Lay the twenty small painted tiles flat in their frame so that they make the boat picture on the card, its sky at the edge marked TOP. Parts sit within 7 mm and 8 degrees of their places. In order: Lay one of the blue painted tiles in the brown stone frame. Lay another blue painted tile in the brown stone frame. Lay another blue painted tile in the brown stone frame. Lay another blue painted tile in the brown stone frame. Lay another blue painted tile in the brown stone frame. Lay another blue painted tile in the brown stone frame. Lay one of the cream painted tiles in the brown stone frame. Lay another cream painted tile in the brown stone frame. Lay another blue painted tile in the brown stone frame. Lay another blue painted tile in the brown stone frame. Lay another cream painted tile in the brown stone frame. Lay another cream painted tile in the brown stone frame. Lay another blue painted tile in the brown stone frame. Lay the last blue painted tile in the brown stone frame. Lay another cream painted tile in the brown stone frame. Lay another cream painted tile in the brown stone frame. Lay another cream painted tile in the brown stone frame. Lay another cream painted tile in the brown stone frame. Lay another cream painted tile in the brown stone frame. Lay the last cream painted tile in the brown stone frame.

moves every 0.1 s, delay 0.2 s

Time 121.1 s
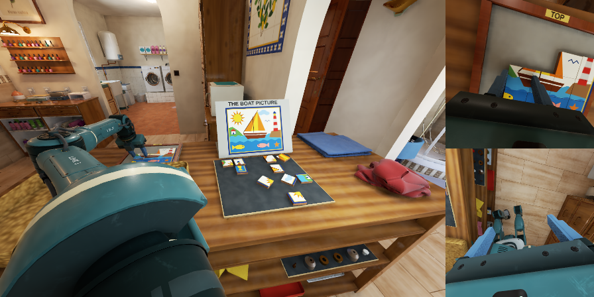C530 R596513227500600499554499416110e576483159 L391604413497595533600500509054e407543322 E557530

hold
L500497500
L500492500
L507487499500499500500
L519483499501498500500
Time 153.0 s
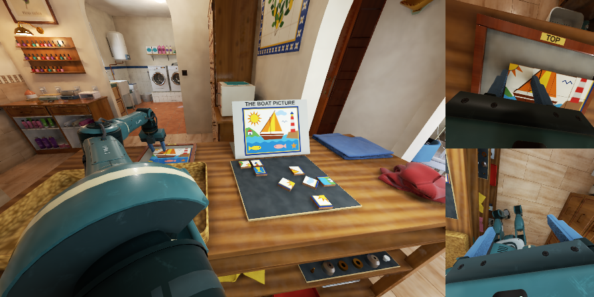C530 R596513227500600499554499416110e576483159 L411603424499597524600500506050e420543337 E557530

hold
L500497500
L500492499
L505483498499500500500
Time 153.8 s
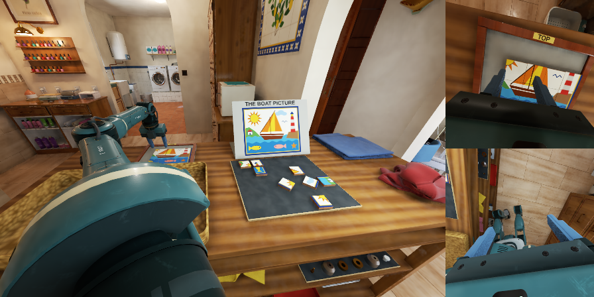C530 R596512227500600499554499416110e576483159 L417593422499598522600500506058e418541335 E557530

L560486482497500500500e500501500
L561493481497499500500
L563498480496499500500
L564500480496500499500
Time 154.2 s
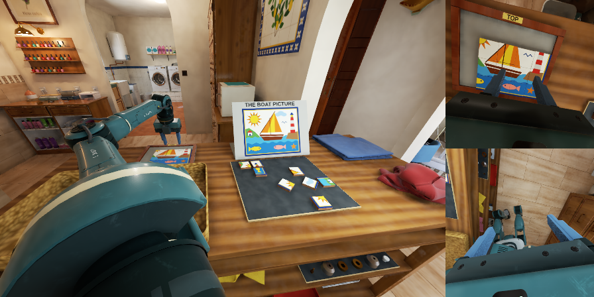C530 R596514227500600499554499416110e576483159 L441587415499598519600500507058e417542334 E557530

L564501480496500499500
L563501480496500499500
L563501480497500500500
L563501480497500500500
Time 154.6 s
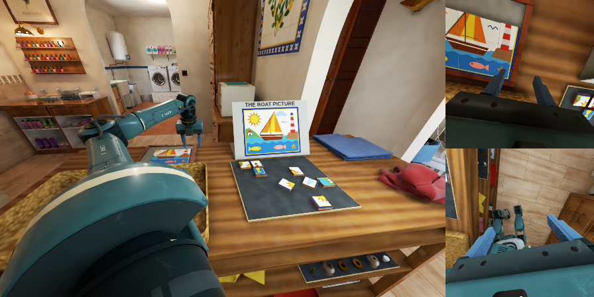C530 R596514227500600499554499416110e576483159 L468587406499599514600500507058e424542340 E557530

L563500480496500499500
L564500480496500499500
L563500480497500499500
L563501480497500500500
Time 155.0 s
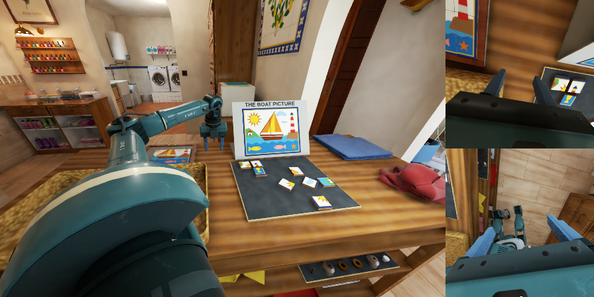C530 R596513227500600499554499416110e576483159 L495587398499600509600500507058e436543348 E557530

Re500500500 L563501480496500500500e545499516
L562505481496500499500
L561510482497500499500
L552519483497500500500
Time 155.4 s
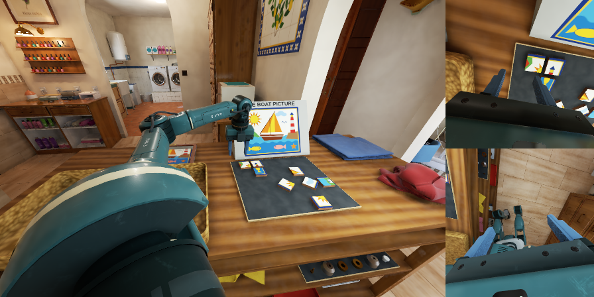C530 R596514227500600499554499416110e576483159 L521588389500600504600500507058e455543354 E557530

L540525486
L526524492499500499500
L512519496
L503512499
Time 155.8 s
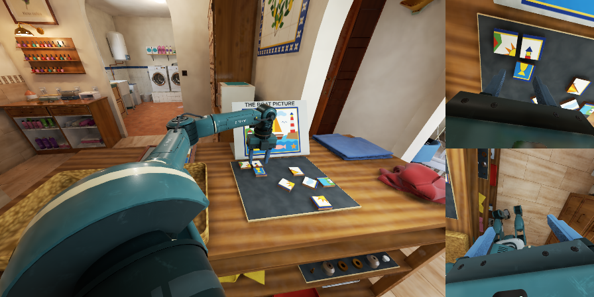C530 R596514227500600499554499416110e576483159 L539597383499600501600500507058e470546356 E557530

hold
L500501500
hold
hold
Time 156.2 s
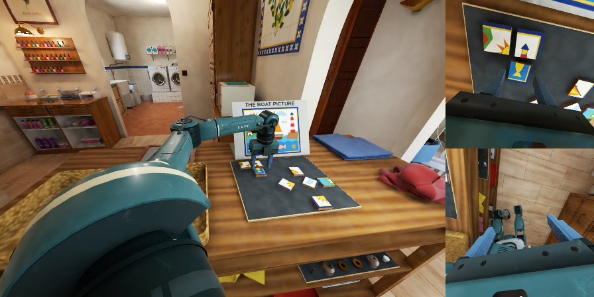C530 R596514227500600499554499416110e576483159 L540600383500600501600500507058e470547356 E557530

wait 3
L500502500
L500505500
L500510498
L500512497499500499500
L500510498
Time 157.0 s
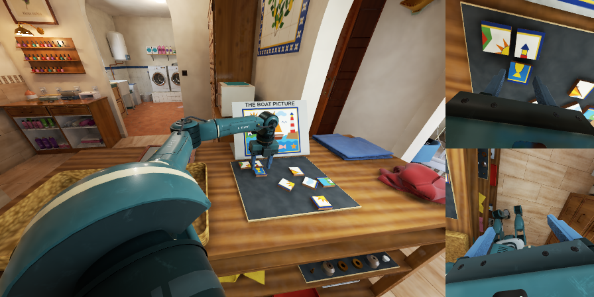C530 R596514227500600499554499416110e576483159 L540602383500600501600500507058e470548356 E557530

L500507500
hold
hold
hold
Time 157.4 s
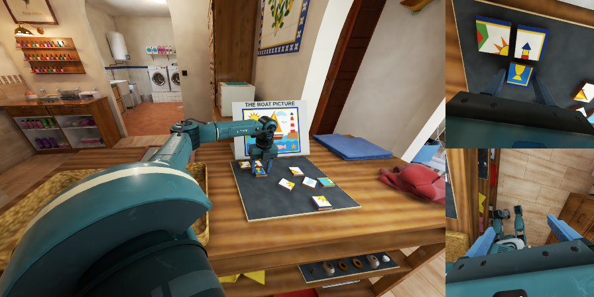C530 R596514227500600499554499416110e576483159 L540605382501600500600499507058e470549356 E557530

L500500500500500500487
hold
hold
hold
hold
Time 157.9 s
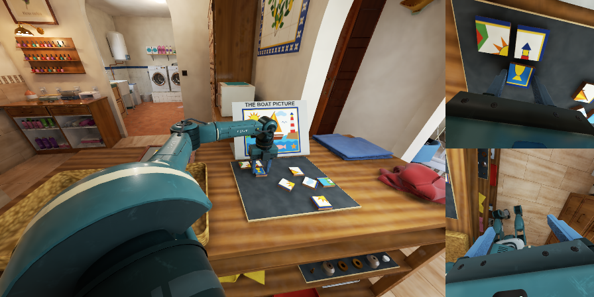C530 R596514227500600499554499416110e576483159 L540605382501600500600499507049e470549356 E557530

L500500500500500500494
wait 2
L500494500
L499487500500501501500
L493476501500502501500
L484468502500505500500
L468463504500510500500
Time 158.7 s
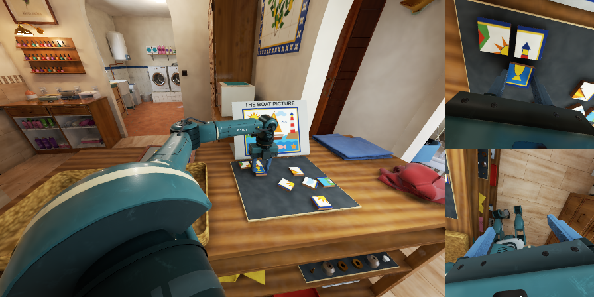C530 R596514227500600499554499416110e576483159 L540602382500600500600500506049e469547356 E557530

L454465505500515500500
L444471506500518500500
L439478506500519501500
L436485507500520501500
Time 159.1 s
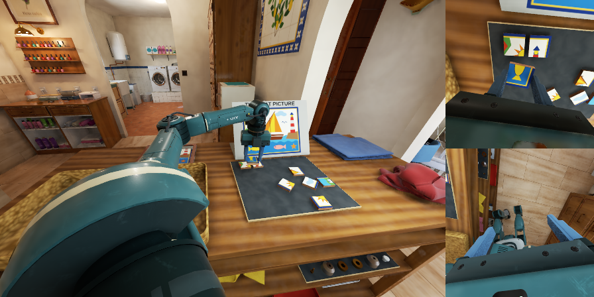C530 R596514227500600499554499416110e576483159 L525587384501600501599499490049e454543354 E557530

L436490507500521501500
L436494507500521500500
L436497507500521500500
L435499507500521501500
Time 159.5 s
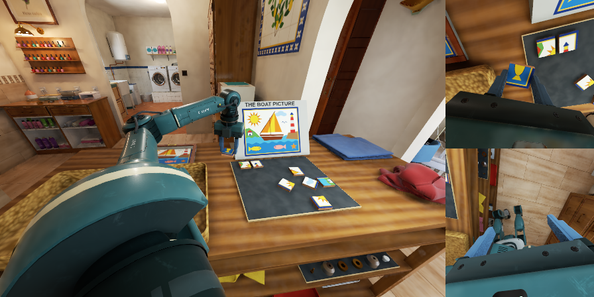C530 R596514227500600499554499416110e576483159 L498582387500600501592500461049e434542346 E557530

Re500500500 L434500507500521501500e466503474
L435500507500521501500
L435500507500521500500
L435500507500521501500
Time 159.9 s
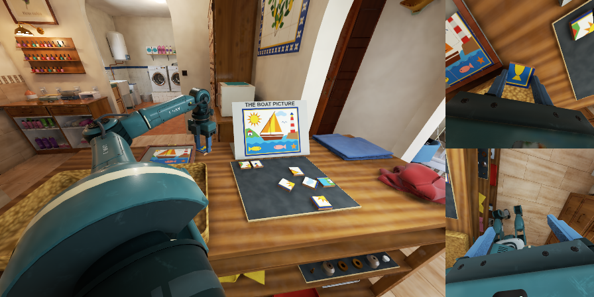C530 R596514227500600499554499416110e576483159 L470581390500600501576500435049e418543335 E557530

L434500508500521500500
L435501507500521500500
L436503507500521501500
L437507507500521501500
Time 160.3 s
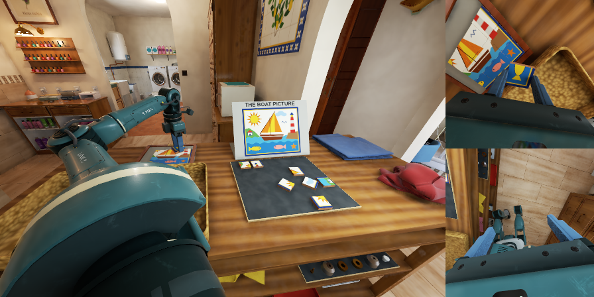C530 R596514227500600499554499416110e576483159 L443582393501600500553500415049e410542326 E557530

L437512507500521500500
L440520507501521500500
L445527506501519500500
L457531505501514501500
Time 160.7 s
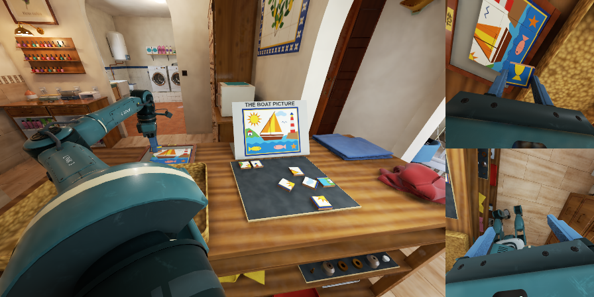C530 R596514227500600499554499416110e576483159 L416585396501600500526500403049e407541322 E557530

L471531504500510501500
L486525503
L496517501500502500500
L500508500
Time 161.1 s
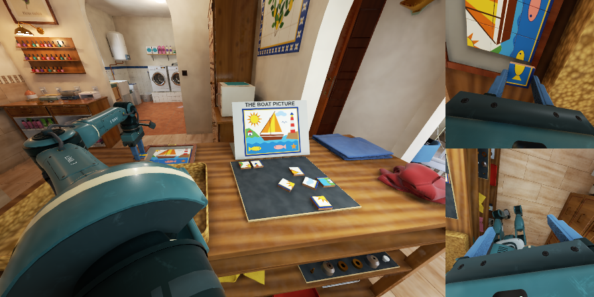C530 R596513227500600499554499416110e576483159 L400598397500600500507500400049e408543323 E557530

hold
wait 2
L500500500
hold
hold
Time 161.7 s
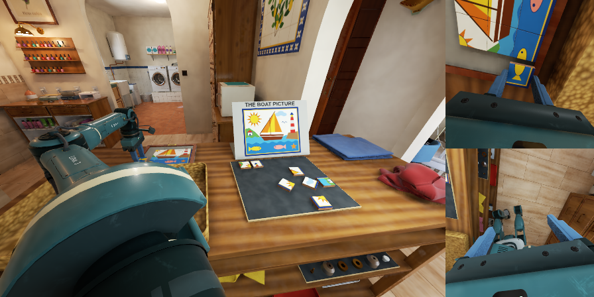C530 R596513227500600499554499416110e576483159 L399601398500600500507500400049e408543323 E557530

hold
L501502501
L502503501
L502504501
L502505501500501500500
L502505501
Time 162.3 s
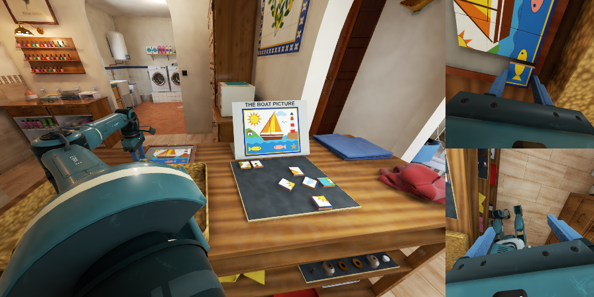C530 R596513227500600499554499416110e576483159 L400602398500600500507500400049e408543323 E557530

L501505501
L500505500e500504500
L500505500e500505499
L499504500
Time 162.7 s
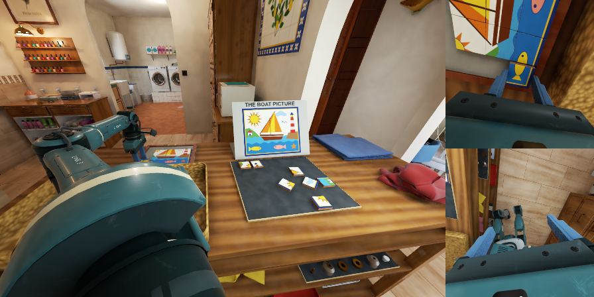C530 R596513227500600499554499416110e576483159 L400604398500600500506500400049e408544324 E557530

L500503500
L500502499
L500501498
L500501498
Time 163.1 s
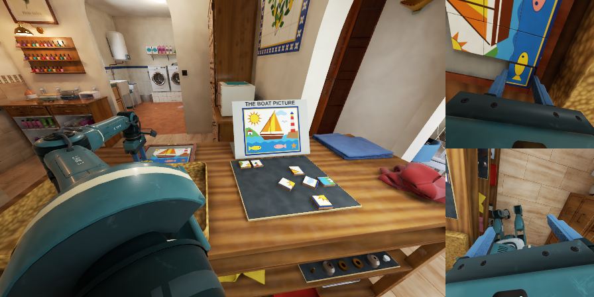C530 R596513227500600499554499416110e576483159 L400605398500600500506500400049e408544324 E557530

L500501498
hold
hold
hold
L500501499500500500510
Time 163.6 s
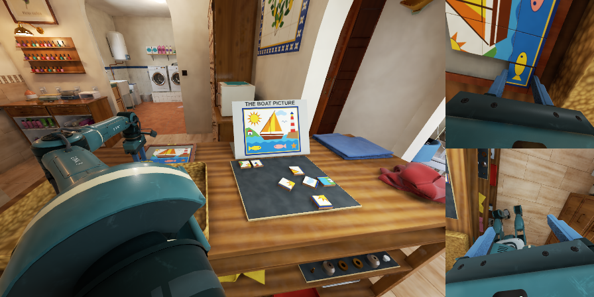C530 R596513227500600499554499416110e576483159 L400605398500600500505500400049e408544323 E557530

L500501499500500500509
hold
hold
L500497500
L500492500
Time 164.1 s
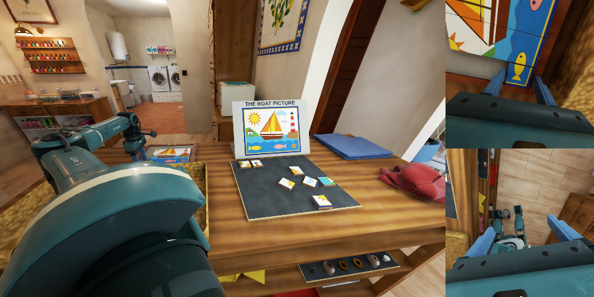C530 R596513227500600499554499416110e576483159 L400605397500600500505500400058e408544323 E557530

L503483499
L510473498501500499500
L522467497
L537465494500500498500e497495497
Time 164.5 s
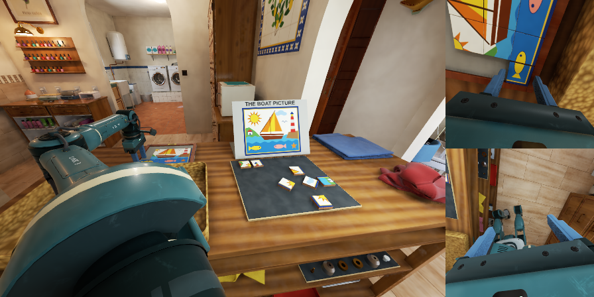C530 R596513227500600499554499416110e576483159 L401600397500600501506501400058e407542322 E557530

L550469493e499498498
L556475492500499498500e500500499
L559482491500500497500
L562486490500500496500
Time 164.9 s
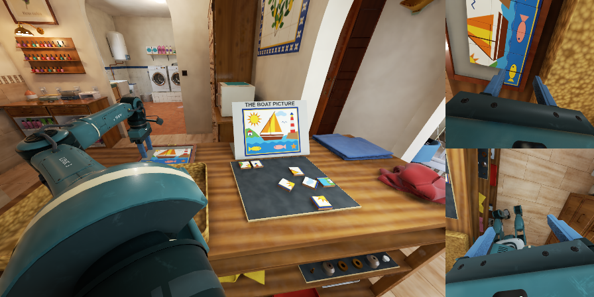C530 R596514227500600499554499416110e576483159 L418588395503600502506501400058e406541321 E557530

L564492490
L565496490499500497500
L564499491500500496500e512503517
L563499491500500496500e515504519
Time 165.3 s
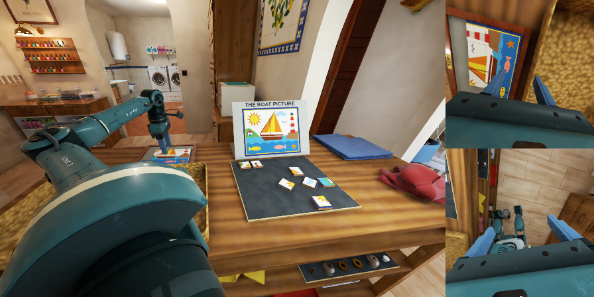C530 R596513227500600499554499416110e576483159 L444582391506600502506501400058e409541325 E557530

L564500491500500496500e518502521
L565500490500500496500e521501523
L564500490500500497500
L564500491500500497500
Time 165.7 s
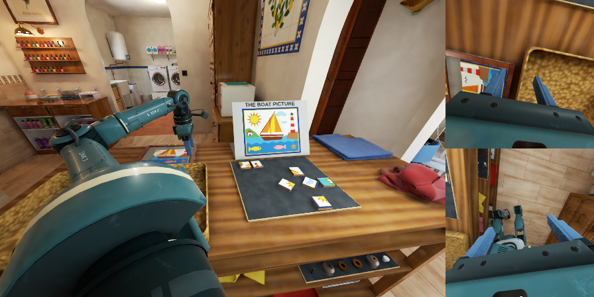C530 R596514227500600499554499416110e576483159 L471582387512599502506501400058e416542333 E557530

L564501491500500496500
L564500490500500496500
L564500490500500497500
L564500490500500497500
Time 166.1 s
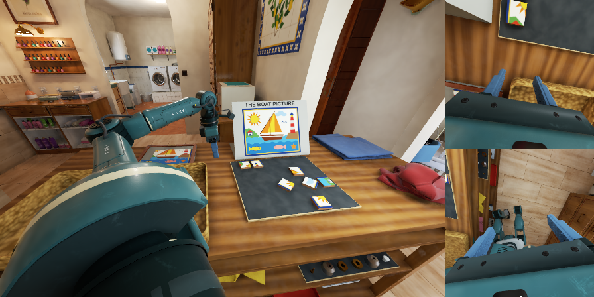C530 R596513227500600499554499416110e576483159 L498582383516599502507501400058e429542344 E557530

L563500491501500496500
L564500490501500496500
Re500500500 L564500490500501497500e548499515
L564500490500500497500
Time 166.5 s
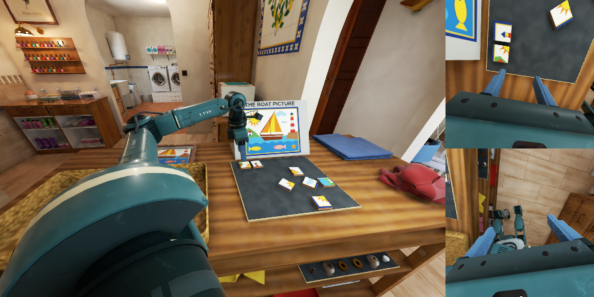C530 R596513227500600499554499416110e576483159 L525582378520598502507501400058e448543353 E557530

L564499490500500496500
L564500490500500496500
L563500491500500497500
L563502490500500497500
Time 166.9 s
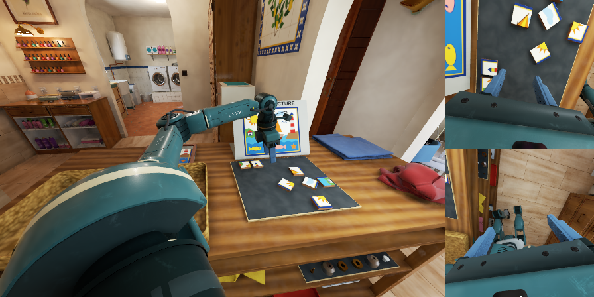C530 R596513227500600499554499416110e576483159 L553581374524597502506500400058e471543356 E557530

L563505490501500496500
L563510490501500496500
L560516491500500497500
L558523491500500497500
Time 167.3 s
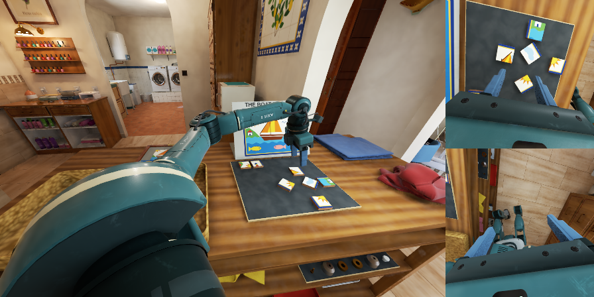C530 R596513227500600499554499416110e576483159 L579583370529596502506501400058e494543353 E557530

L548529493
L535532496501500498500
L520528498
L508521500
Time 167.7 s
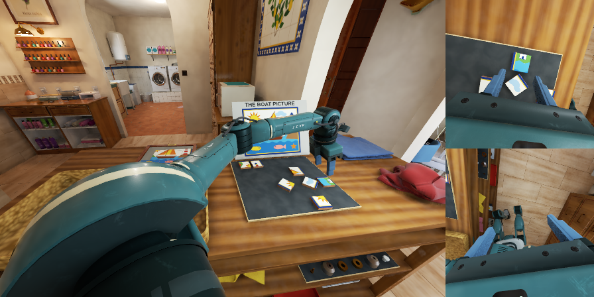C530 R596514227500600499554499416110e576483159 L602592366531595502506500400058e514547343 E557530

L502512502
L500506501
hold
hold
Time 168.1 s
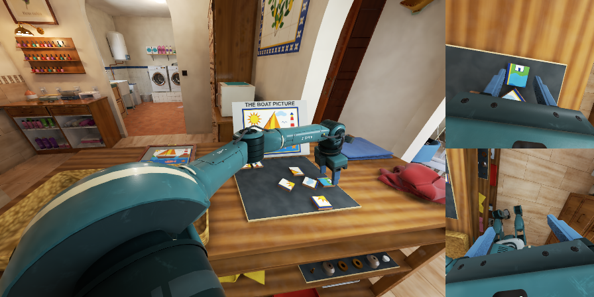C530 R596513227500600499554499416110e576483159 L606600366532595503506501400058e516550341 E557530

hold
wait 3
L500502501
L501505501500499500500
L501508502
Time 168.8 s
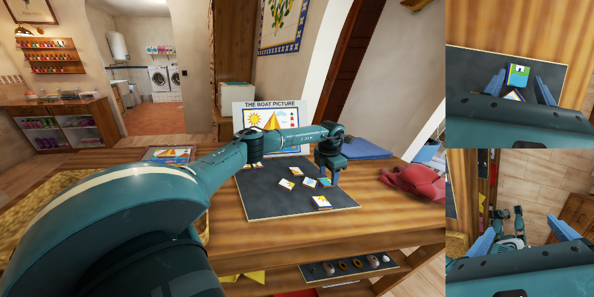C530 R596513227500600499554499416110e576483159 L605600366533595503506501400058e516550341 E557530

L501511503500499500500
L501510502
L500507500
hold
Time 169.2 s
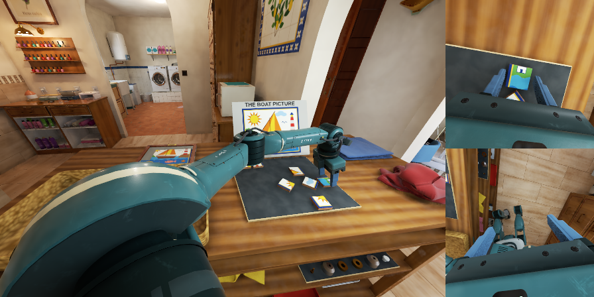C530 R596513227500600499554499416110e576483159 L606604367532595503507501400058e517551340 E557530

hold
L500500501
L500500501500500500487
hold
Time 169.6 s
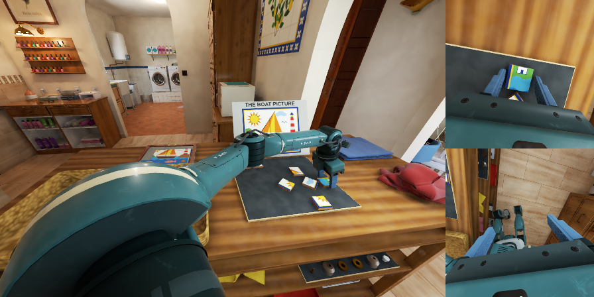C530 R596513227500600499554499416110e576483159 L606605367532595503507501400058e517552341 E557530

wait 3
L500500500500500500494
hold
hold
L500494500
L499487500
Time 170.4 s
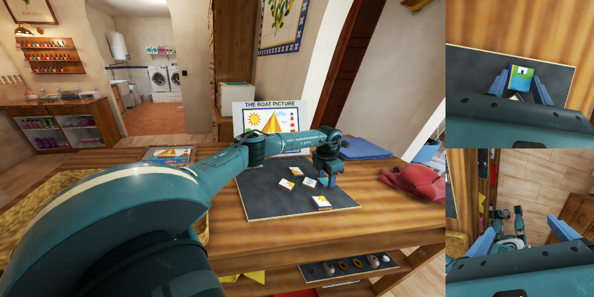C530 R596513227500600499554499416110e576483159 L606605367532595503507501400049e517552340 E557530

L492478502500498499500
L482472504500496500500
L467470509500493500500
L453473511500490500500
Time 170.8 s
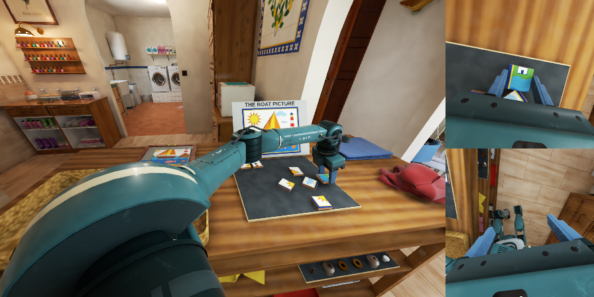C530 R596514227500600499554499416110e576483159 L602597368533594505510501401049e512548344 E557530

L443481513500487500500
L439487514500487500500
L437494515499487501500e440494514
L436499515499486501500
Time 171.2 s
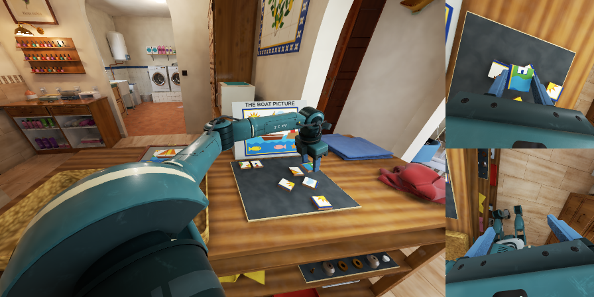C530 R596513227500600499554499416110e576483159 L580588373532594510527501404049e489546354 E557530

L436500514500486500500
L436500514500486500500
L437501514499486500500
L437501515499486501500
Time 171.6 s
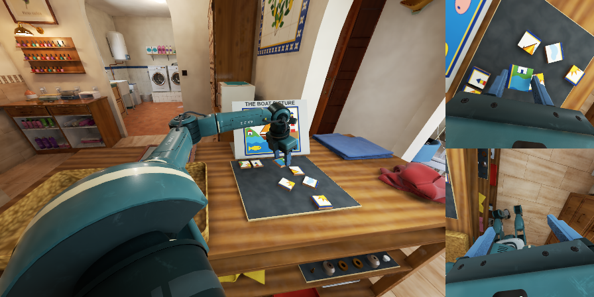C530 R596513227500600499554499416110e576483159 L553587379530594516545501411049e464544356 E557530

L436500515500487501500
L437500514500487500500
L437500513500486500500
L437500513500486501500
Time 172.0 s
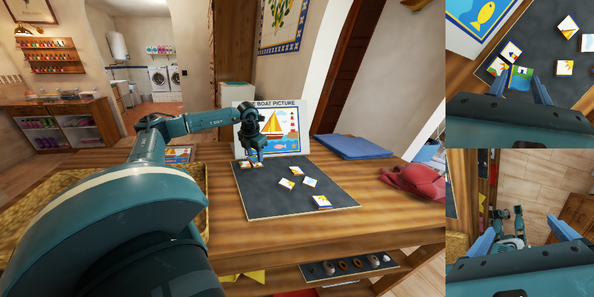C530 R596513227500600499554499416110e576483159 L527587385526594521562500422049e442543350 E557530

L437500513500487501500
L437500514500487500500
L437500514500486500500
L437500513500486500500
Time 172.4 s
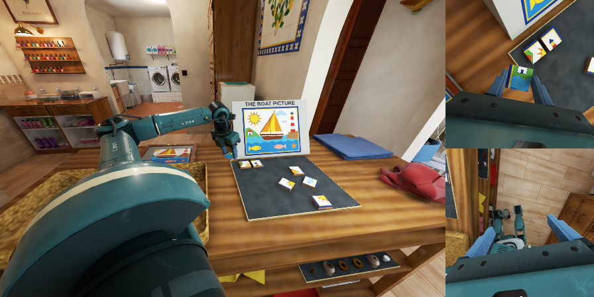C530 R596513227500600499554499416110e576483159 L500587390522594526576500436049e423541339 E557530

L436500513500486500500
L437500513500487500500e477498474
L437500514500487501500e481502477
L437500514500486500500
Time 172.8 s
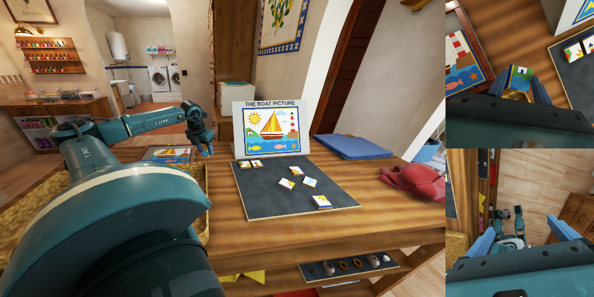C530 R596513227500600499554499416110e576483159 L473588396516594530588500452049e411540327 E557530

L437500513500486500500
L436500512500486500500
L438499513500487500500
L437500513500487500500e494502490
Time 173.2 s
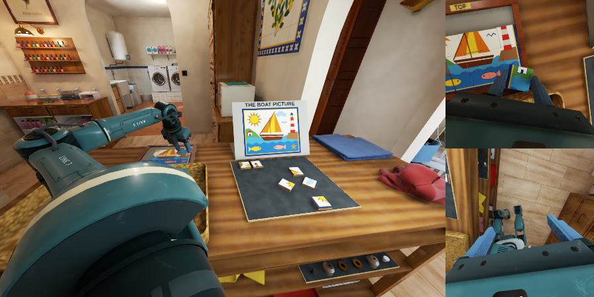C530 R596514227500600499554499416110e576483159 L447589402510594532596499471049e405540319 E557530

L437501513500486501500e497502495
L437503513500486500500e498502496
L440509512500487500500e501502502
L444516511500488500500e502505504
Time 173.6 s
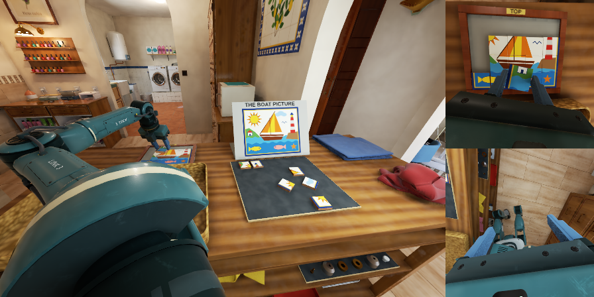C530 R596514227500600499554499416110e576483158 L420589407504594533600499490049e403541316 E557530

L455522509500490501500
L469523507501493501500
L484521504500496501500
L494515502
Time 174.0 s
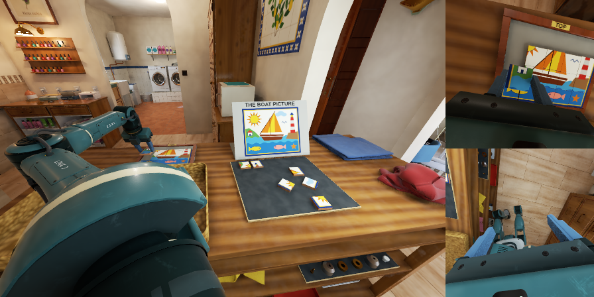C530 R596514227500600499554499416110e576483159 L400598411499594533600499505049e404543318 E557530

L499508501
hold
hold
hold
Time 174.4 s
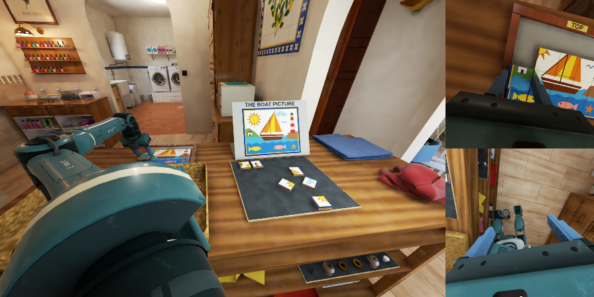C530 R596514227500600499554499416110e576483159 L399602411498594533600500506049e405544319 E557530

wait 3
L501501500
L502503500
L502505501
L502505501
L501505500
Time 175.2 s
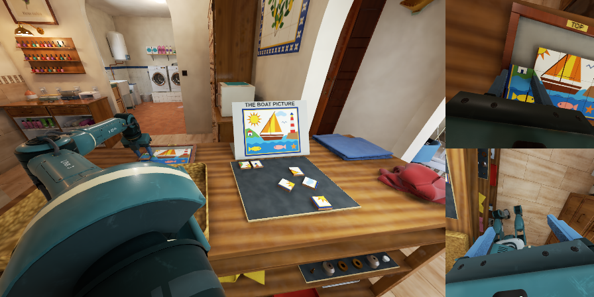C530 R596514227500600499554499416110e576483159 L399603411498594533600500506049e405544319 E557530

L501504500
L500502499
hold
L501500499
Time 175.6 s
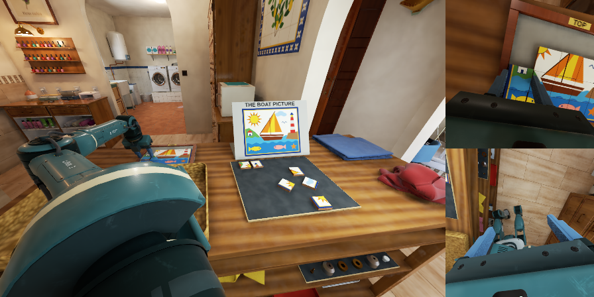C530 R596514227500600499554499416110e576483159 L400605411498594533600500506049e405544319 E557530

L501500499
hold
L500500499
hold
